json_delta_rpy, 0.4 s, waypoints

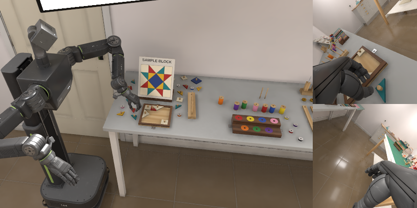R 356 -522 219, 0 0 -100, 98 -21 0, 81, tips 13 -10 103, 18 89 104, 3 90 105, -11 90 102, -24 88 86. L 501 109 68, 0 0 -100, -99 13 0, 17, tips 13 -25 104, 20 -54 105, 5 -54 105, -8 -33 55, -18 -32 50. Base. Camera 845 -1132 1200, -12 75 -65, 99 15 -1

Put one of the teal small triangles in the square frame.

{"right": {"position": {"x": 0.3, "y": 0.0, "z": 0.3}, "rotation": {"roll": -0.1, "pitch": 0.0, "yaw": 0.0}, "thumb": {"thumb_x": -0.1, "thumb_y": 0.0, "thumb_z": 0.0}}, "left": {"position": {"x": -3.8, "y": -4.8, "z": -47.1}, "rotation": {"roll": -0.3, "pitch": -0.2, "yaw": -1.7}, "thumb": {"thumb_x": -0.1, "thumb_y": -0.1, "thumb_z": 0.0}, "index": {"index_x": 0.0, "index_y": 0.1, "index_z": 0.0}, "middle": {"middle_x": 0.0, "middle_y": -0.2, "middle_z": 0.0}, "ring": {"ring_x": 0.0, "ring_y": 0.2, "ring_z": -0.1}, "little": {"little_x": 0.2, "little_y": 0.0, "little_z": 0.0}}, "base": {"forward": 0.0, "left": 0.1, "turn_left": 0.0}}
